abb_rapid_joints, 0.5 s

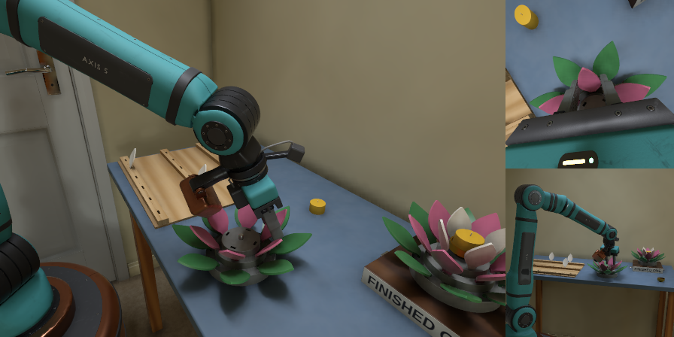R joints 48 1 115 15 46 143, 523 -447 70, 35 -11 -93, -33 -94 -1, 38. Camera 204 -792 406, 56 71 -42, 79 -61 2
MoveAbsJ [47.7,0.7,114.6,14.9,46.4,143.3], vmax, fine, tool0;
g_MoveTo 38.4;

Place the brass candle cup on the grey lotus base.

MoveAbsJ [47.7,0.6,114.8,14.9,46.4,143.4], vmax, fine, tool0;
g_MoveTo 53.4;
